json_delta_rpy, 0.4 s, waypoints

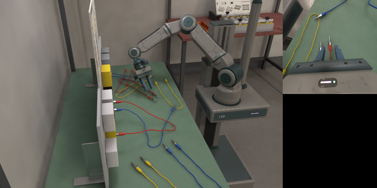R -29 -460 72, 49 29 -82, 51 -86 -1, 32. Base. Camera 1259 -644 821, -85 9 -52, 12 99 -2

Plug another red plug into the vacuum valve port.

{"arm": {"position": {"x": 16.6, "y": 11.4, "z": -59.6}, "rotation": {"roll": -0.2, "pitch": 0.5, "yaw": -2.1}}, "base": {"forward": 0.1, "left": 0.0, "turn_left": 0.0}}
